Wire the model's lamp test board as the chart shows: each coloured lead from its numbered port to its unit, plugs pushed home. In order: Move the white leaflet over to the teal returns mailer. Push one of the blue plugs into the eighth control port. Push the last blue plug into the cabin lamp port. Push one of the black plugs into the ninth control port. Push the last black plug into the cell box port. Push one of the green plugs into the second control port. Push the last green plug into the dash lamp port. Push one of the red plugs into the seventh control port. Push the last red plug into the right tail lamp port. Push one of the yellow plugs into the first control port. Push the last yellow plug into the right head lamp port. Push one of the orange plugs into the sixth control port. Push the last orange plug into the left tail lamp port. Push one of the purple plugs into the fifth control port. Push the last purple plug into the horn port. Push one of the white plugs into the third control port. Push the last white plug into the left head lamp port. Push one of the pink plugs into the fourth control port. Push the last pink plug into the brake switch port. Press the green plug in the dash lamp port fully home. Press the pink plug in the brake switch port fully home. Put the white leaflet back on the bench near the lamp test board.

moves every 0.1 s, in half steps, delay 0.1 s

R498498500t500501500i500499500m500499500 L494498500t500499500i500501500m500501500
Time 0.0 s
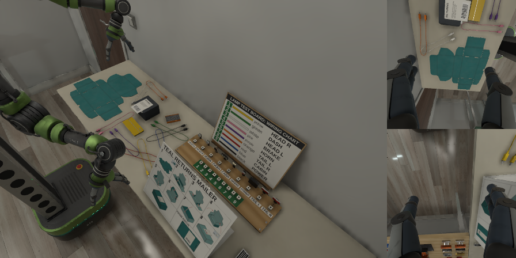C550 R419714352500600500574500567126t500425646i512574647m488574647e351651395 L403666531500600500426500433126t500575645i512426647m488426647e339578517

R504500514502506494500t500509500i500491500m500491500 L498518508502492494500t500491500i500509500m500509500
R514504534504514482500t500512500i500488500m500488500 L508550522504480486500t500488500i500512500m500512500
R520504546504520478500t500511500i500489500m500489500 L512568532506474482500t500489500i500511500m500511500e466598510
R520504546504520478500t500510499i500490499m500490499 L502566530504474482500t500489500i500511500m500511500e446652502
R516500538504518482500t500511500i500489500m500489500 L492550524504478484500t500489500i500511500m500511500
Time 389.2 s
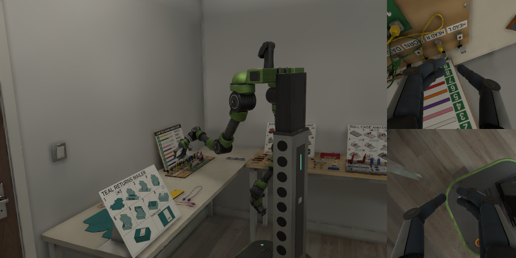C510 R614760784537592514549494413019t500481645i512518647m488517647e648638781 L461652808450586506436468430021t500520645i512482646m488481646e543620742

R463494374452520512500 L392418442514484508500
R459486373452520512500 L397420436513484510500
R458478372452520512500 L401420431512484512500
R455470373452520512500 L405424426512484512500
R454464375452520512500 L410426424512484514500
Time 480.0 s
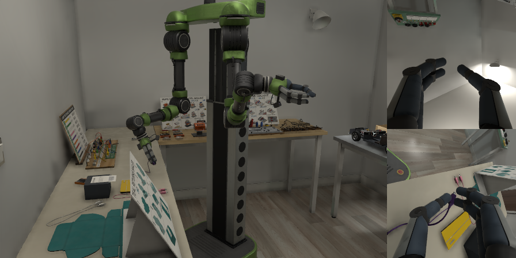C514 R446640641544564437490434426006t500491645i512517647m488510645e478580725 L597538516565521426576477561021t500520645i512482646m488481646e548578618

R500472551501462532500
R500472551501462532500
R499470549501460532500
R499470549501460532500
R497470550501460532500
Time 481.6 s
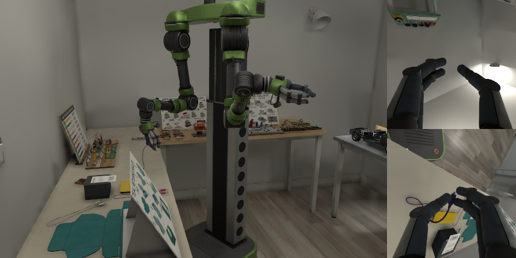C514 R445628663538584462560446441006t500491645i512517647m488510645e490578739 L597538516564521426576477560021t500520645i512482646m488481646e548578618

B507485482
B512473468
B517461456
B521451445
B523444437
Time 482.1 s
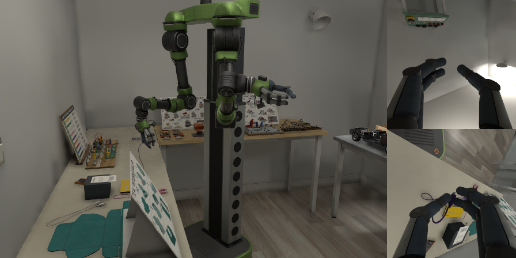C514 R434628674535584459555446436006t500491645i512517647m488510645e484578747 L574539515558521421581478554021t500520645i512482646m488481646e532578622

B524439431
B525436428
B525436427
B524439430
B522445436
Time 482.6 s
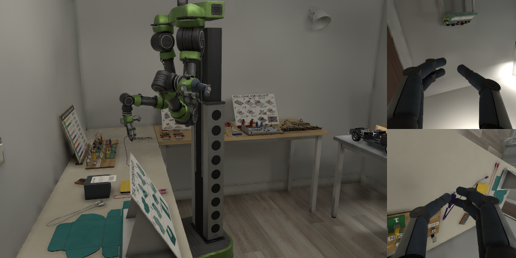C514 R402628714524584452537446425006t500491645i512517647m488510645e469578773 L499538526538521410592477533021t500520645i512482646m488481646e486578639

B519452444
B516461455
B513471467
B508483480
hold
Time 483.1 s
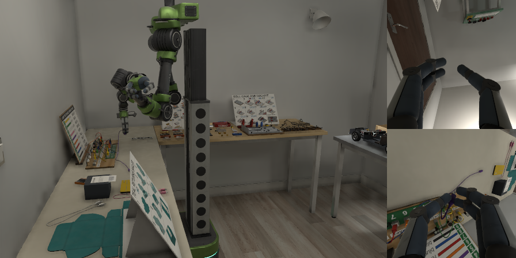C514 R386628750515584447523445419006t500491645i512517647m488510645e463578794 L447537548521520404596477516021t500520645i512482646m488481646e455578660

hold
hold
hold
hold
hold
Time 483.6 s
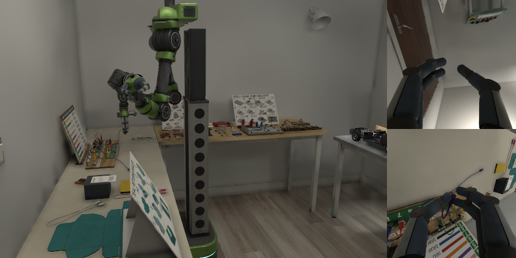C514 R386628751514584448522446419006t500491645i512517647m488510645e463578795 L445539547519521404596477514021t500520645i512482646m488481646e453578661

hold
hold
hold
R477510504512502509500
R452522510525502518500
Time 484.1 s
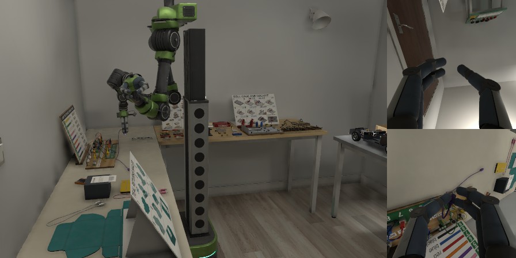C514 R385628752514584448522446419006t500491645i512517647m488510645e462578795 L444538548519521404596477514021t500520645i512482646m488481646e453578661

R433530512534502526500
R432530510541504529500
R440528508542504531500
R449522507542504531500
R457518507541502534500
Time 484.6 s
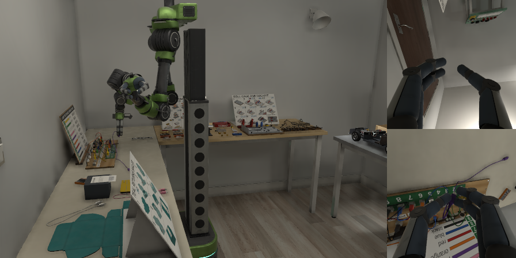C514 R374633753500594466527467409006t500491645i512517647m488510645e456579795 L444538548519521404596477514021t500520645i512482646m488481646e453578661

R464512505541502534500
R466510506539500535500
R467508508538500533500
R468510509538498533500
R468510509538498533500
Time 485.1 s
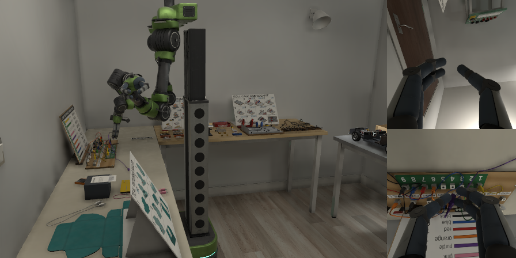C514 R366636755478597493529500404006t500491645i512517647m488510645e451580795 L444538548519521404596477514021t500520645i512482646m488481646e453578661

R469514511539498535500
R468520509537498534500
R477542509527498526500
R487562505
R495568503
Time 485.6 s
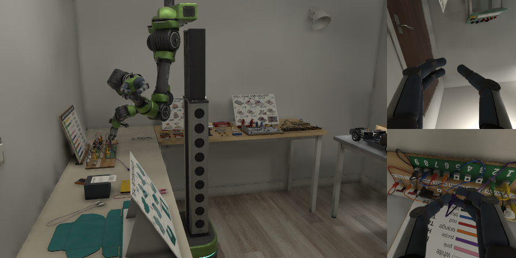C514 R359640757457589516527530408006t500491645i512517647m488510645e447580793 L444538548519521404596477514021t500520645i512482646m488481646e453578661

R499560503
R502538503
hold
hold
R501502502
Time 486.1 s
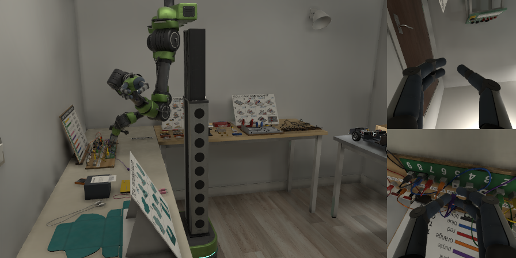C514 R358650758455587518527533409006t500491645i512517647m488510645e445580791 L444538548519521404596477514021t500520645i512482646m488481646e453578661

hold
R501500502
R501500502
R501506506
R501514509
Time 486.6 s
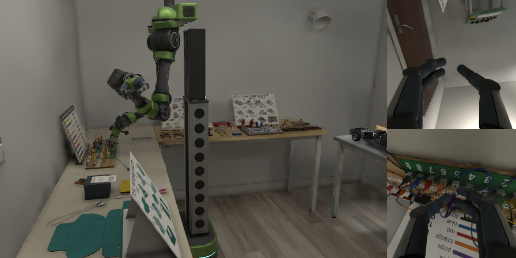C514 R358651758455587518527533409006t500491645i512517647m488510645e445580791 L444538548519521404596477514021t500520645i512482646m488481646e453578661

R501520509498502501500
R501522506
R500520504
R501518502
R501516502
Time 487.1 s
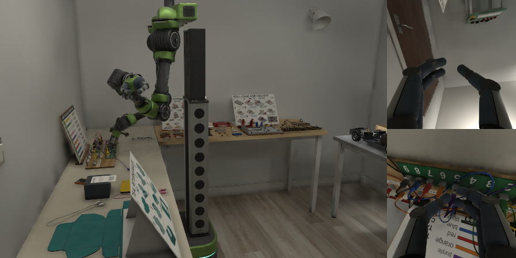C514 R358654759455587518526532409006t500491645i512517647m488510645e444580790 L444538548519521404596477514021t500520645i512482646m488481646e453578661

R501516502
R500516504
R501516506
R503514505
R505512504
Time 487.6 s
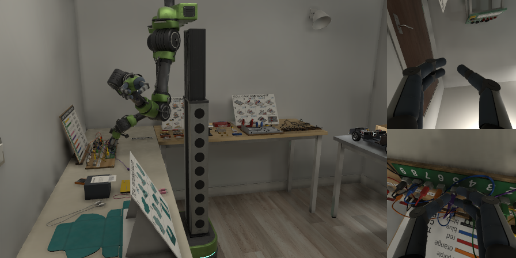C514 R358656758454587518526532409006t500490645i512517647m488509644e443580790 L444538548519521404596477514021t500520645i512482646m488481646e453578661

R504512502
R501512502
R499512503
R496512505
hold
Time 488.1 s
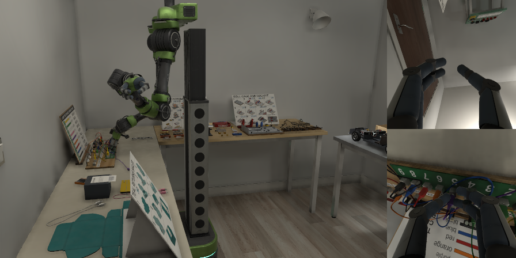C514 R358657758454587518526532409006t500489645i512517647m488508644e443581789 L444538548519521404596477514021t500520645i512482646m488481646e453578661

R495508508
R500508507
R501508506
hold
hold
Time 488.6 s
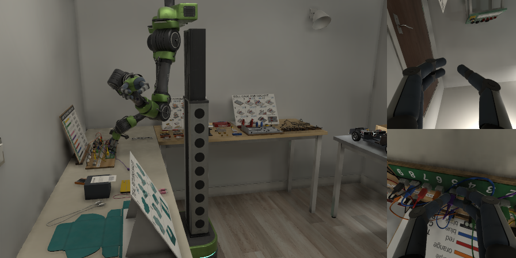C514 R358658758454587518526532409006t500489645i512517647m488508644e443581789 L444538548519521404596477514021t500520645i512482646m488481646e453578661

R502502503
R501496502
hold
R501496502
hold
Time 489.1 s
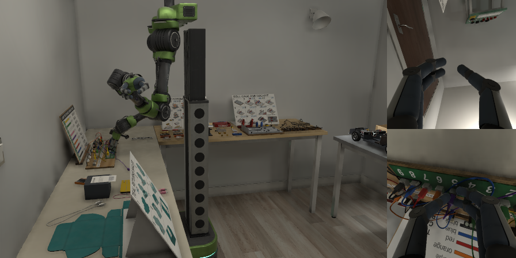C514 R358658758455587518526532409006t500490646i512517647m488509644e443581789 L444538548519521404596477514021t500520645i512482646m488481646e453578661

hold
Rt500509497m500486494 Li500499500
Rt500503499m500495498 Lt500497499i500502499m500503499
Rt500499500i500501500m500501500 Lt500499500i500501500m500502500
Rt500498500i500503500m500502500 Lt500496499i500503499m500503499
Rt500498500i500502500m500502500 Lt500492497i500506498m500506498
Ri500499500 Lt500501501i500499501m500499501
Rt500499499i500497500 Lt500503501i500498501m500498501
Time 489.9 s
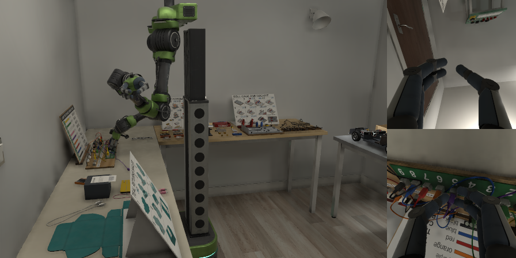C514 R358657758455587518526532409011t500487646i512519647m488511645e443581789 L444538548519521404596477514014t500516644i512485645m488484645e453578661

hold
Ri500498500
hold
R503498501
R503492501
R506482499
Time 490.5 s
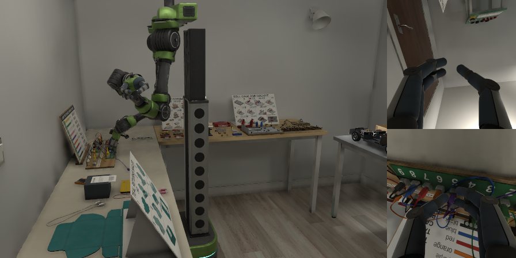C514 R358657758455587518526532409011t500486645i512516647m488512645e443581789 L444538548519521404596477514019t500519645i512483646m488483646e453578661

R512466497m500499499
R518448494
R525424492m500499500
R528408493t500497500m500502501 L499500505502500499500
R525418506502498503500m500503502 L486508515507504489500
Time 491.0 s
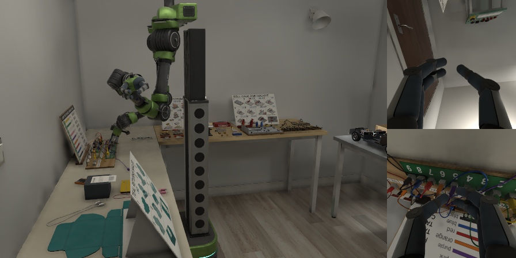C514 R360648757455587518526532409010t500486645i512516647m488511644e445580792 L444538548519521404596477514019t500519645i512483646m488483646e453578661

R518440522502496508500m500504502 L467516527516510476500
R512464535504494511500 L455524538522512466500
R507474540504494511500 L448526545523514461500
R506478541504494511500 L450530549524514458500
R506478538506496510500 L451532550524514458500
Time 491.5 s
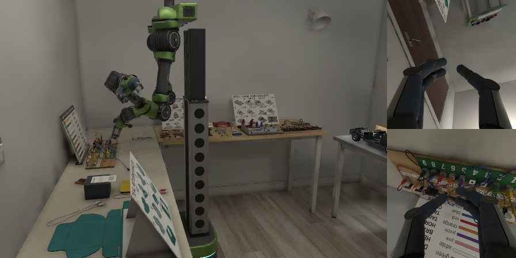C514 R363638761450585518527535410015t500483645i512516647m488515646e451580798 L437542553518529406591460505019t500519645i512483646m488483646e453579664

R506480534506496510500 L453532551523512456500
R508480533506496510500 L455532553521512457500
R505482532505496509500 L456534554521512457500
R506484529507496508500 L457536556521512457500
R505484527506498506500 L459538557520512455500
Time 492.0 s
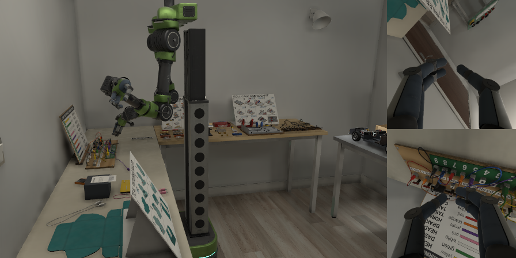C514 R364634768444580520527540413015t500483645i512516647m488515646e456578804 L427549563520538409575435490019t500519645i512483646m488483646e455580670

R505484527506498506500 L460538558520512455500
R505486527506498506500 L463538559520512455500
R505486525506498506500 L463540559520512455500
R503488521 L466540560518514457500
R503488521505500504500 L466544560517514455500
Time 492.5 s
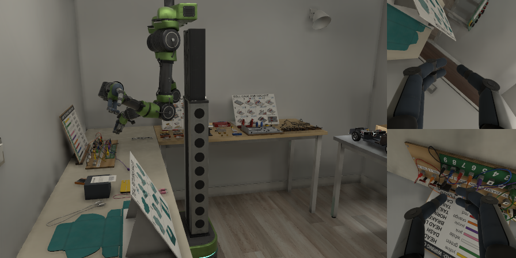C514 R364631773441578522527545415015t500483645i512516647m488515646e459577807 L419557575525543413551418474019t500519645i512483646m488483646e458580676

R502490520507500503500 L469544561517514455500
R504492519 L470548562517514455500
R503492517505500501500 L471548561518514457500
R503492517504500502500 L472550563518516457500
R502494515504500502500 L474552562518516457500
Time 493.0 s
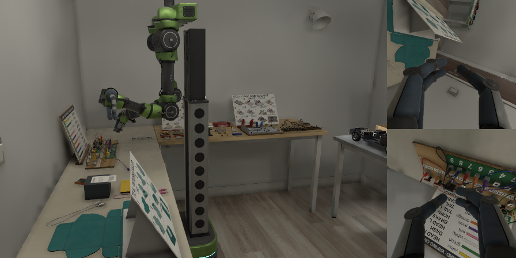C514 R364629776440576524526548416015t500483645i512516647m488515646e461576808 L412566587531545416522411460019t500519645i512483646m488483646e464581680

R502494515504502502500 L477554563517516455500
R502496515 L480556563517516455500
R501496513503502501500 L481558562517518455500
R501496513503502501500 L483560561518518457500
R500496512 L485562560517518458500
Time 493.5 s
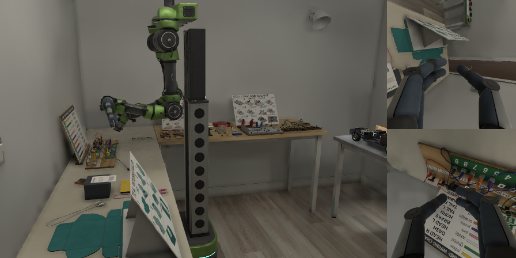C514 R364629779439575527525550417015t500483645i512516647m488515646e463576809 L407577599535545418490415449019t500519645i512483646m488483646e469580682

R500498512503502501500 L487562561517518458500
R500498512 L492564561518518457500
R502500511501502502500 L495566561519520458500
R502498511501502502500 L496566560519520458500
R501498509 L499568561519520458500
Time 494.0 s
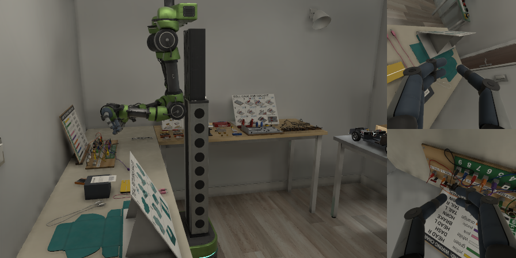C514 R364628781439574528524551417015t500483645i512516647m488515646e464576808 L405590611538544419460429443019t500519645i512483646m488483646e475580682

R499498510501502502500 L501568560518518457500
R499500510501502502500 L505570560518518457500
R500500512501504502500 L507570559518520457500
R500500512 L510570557519520458500
R500498512501504502500 L513568557518520459500
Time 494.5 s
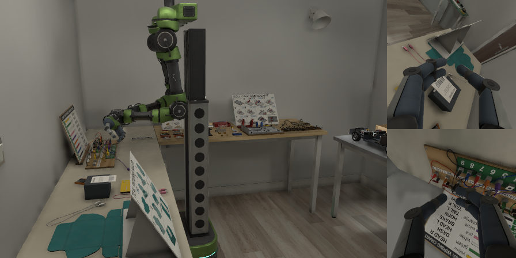C514 R364628783439573530522552417015t500483645i512516647m488515646e464576808 L405604622540542419434452442019t500519645i512483646m488483646e479579680

R500498512 L516568558518520459500
R500498512499502503500 L518566557519520458500
R500498512499502503500 L520566558519518458500
R501496513500502504500 L522564557519518458500
R501496513502502503500 L525564557518520457500
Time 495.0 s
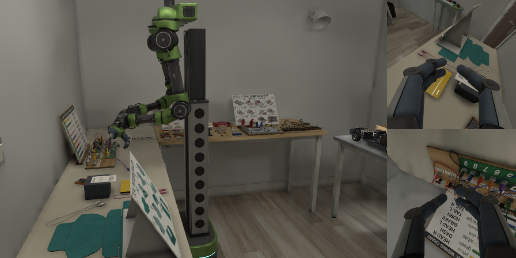C514 R363628786438572531520552417015t500483645i512516647m488515646e465575808 L408617634541540418417480448019t500519645i512483646m488483646e483579678

R502496515502502503500 L525562557518520457500
R502496515502502503500 L528560558518520457500
R503496517502502503500 L528556558517520458500
R502494520503502505500 L530552559517520458500
R503492521503502505500 L530548559517520458500
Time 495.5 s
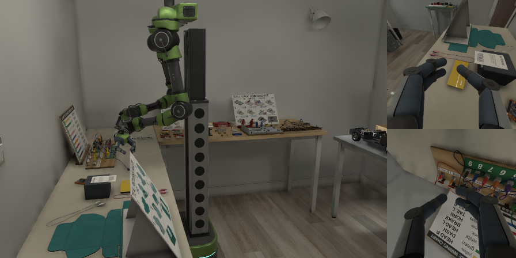C514 R364627789437571532518554417015t500483645i512516647m488515646e467575808 L413629645541538417409511460019t500519645i512483646m488483646e483578674

R503490521504502507500 L531546560517520458500
R505490520 L529540560516520460500
R505492516505500504500 L521528543510514471500
L513514525
hold
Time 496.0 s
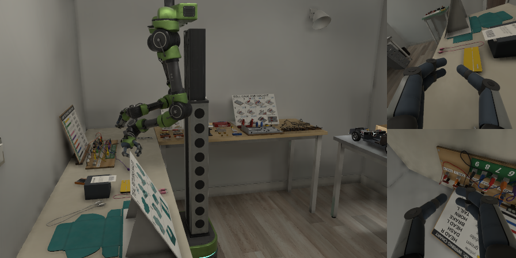C514 R364626793435568535515556419015t500483645i512516647m488515646e469574809 L418637656539535415411538474019t500519645i512483646m488483646e482578670

hold
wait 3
L499502498
hold
hold
hold
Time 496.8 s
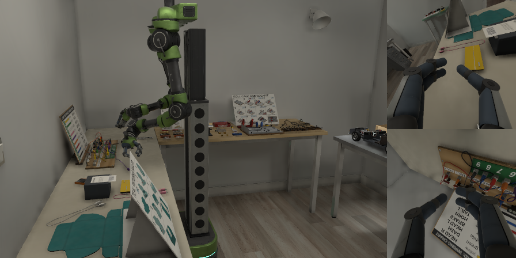C514 R364626793435567535515557419015t500483645i512516647m488515646e469574809 L418637656540535415412540475019t500519645i512483646m488483646e481578670

hold
B499500495
B496500482
B492500464
B489501448
B487501438
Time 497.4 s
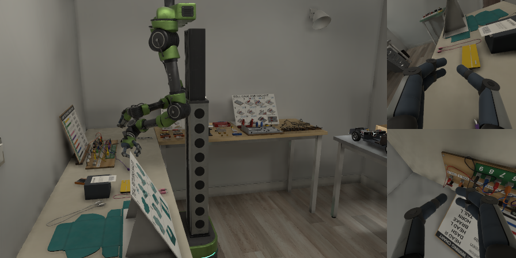C514 R368626798437567538511557418015t500483645i512516647m488515646e474574809 L415638659536535413411540479019t500519645i512483646m488483646e479578670

B487501437
B488500443
B491500456
B495500473
hold
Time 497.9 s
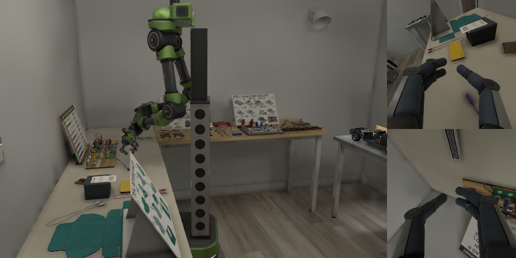C514 R389625819445567550494557418015t500483645i512516647m488515646e495574808 L407637673518535408408539497019t500519645i512483646m488483646e472578671

hold
hold
hold
hold
hold
